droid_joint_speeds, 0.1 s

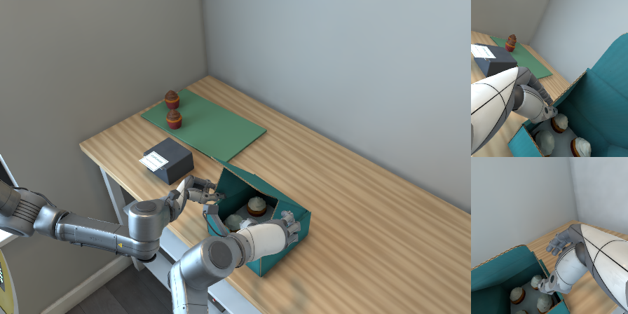R joints 19 30 -48 118 -17 -63 121, 617 -76 234, 49 64 -59, 82 -57 6, 63, tips 12 11 134, 25 90 135, 7 91 135, -11 91 131. L joints 9 18 -47 97 -50 -68 159, 618 130 139, 84 -35 -41, -37 -93 3, 0, tips 17 -41 135, 17 -62 136, 7 -47 71, -11 -46 63. Torso joints 900. Base. Camera 244 -537 966, 40 62 -67, 82 -57 -3

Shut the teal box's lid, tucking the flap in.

[0.60, 0.36, -0.07, 0.34, 0.93, -0.42, -0.57, 0.39, 0.000, 0.000, 0.000, 0.000, 0.000, 0.000, 0.000, 0.000, 0.000, 0.000, 0.000, 0.000, 0.00, 0.00, 0.00, -0.02, -0.01, 0.01, 0.02, 1.00, 0.000, 0.000, 0.000, 0.000, 0.000, 0.000, 0.000, 0.000, 0.000, 0.000, 0.000, 0.000, 0.007, 0.000, 0.000, 0.00]
